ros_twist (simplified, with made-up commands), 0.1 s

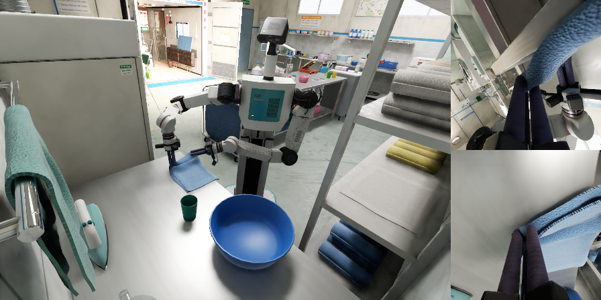R 378 -508 884, 12 12 -99, -95 30 -8, 11. L 269 -419 892, 12 -95 -29, 97 4 25, 10. Camera 1373 -169 1591, -86 -4 -51, -8 100 6

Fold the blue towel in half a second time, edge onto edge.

right_twist: {linear: {x: 0.032, y: 0.026, z: 0.055}, angular: {x: -0.06, y: 0.06, z: 0.00}}
right_gripper: {position: 0.006}
left_twist: {linear: {x: 0.037, y: 0.033, z: 0.062}, angular: {x: -0.10, y: 0.63, z: 0.30}}
left_gripper: {position: 0.000}
